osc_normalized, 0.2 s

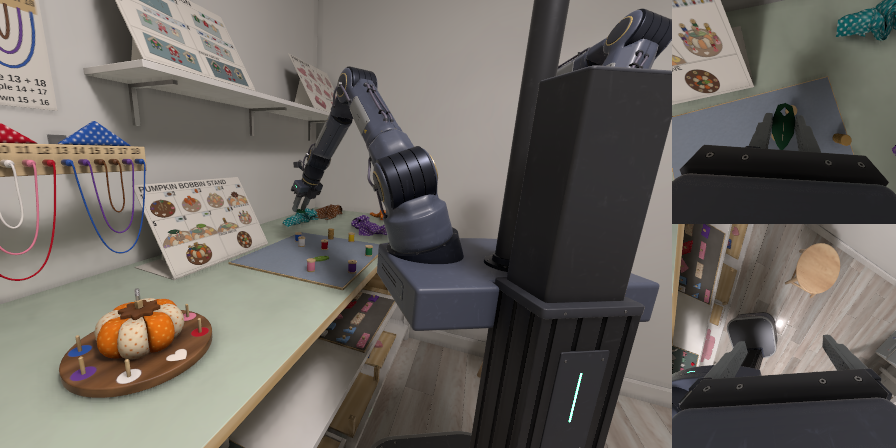R 408 -368 371, 0 0 -100, 0 -100 0, 110. L 625 426 159, 40 31 -86, 62 -78 0, 32. Base. Camera -573 421 378, 97 -12 -23, -11 -99 3

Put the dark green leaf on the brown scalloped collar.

[-0.002, 0.002, 0.001, 0.000, 0.000, 0.000, -1.00, -0.266, 0.119, 0.014, 0.002, 0.001, -0.131, 1.00, 0.000, 0.000, 0.000]
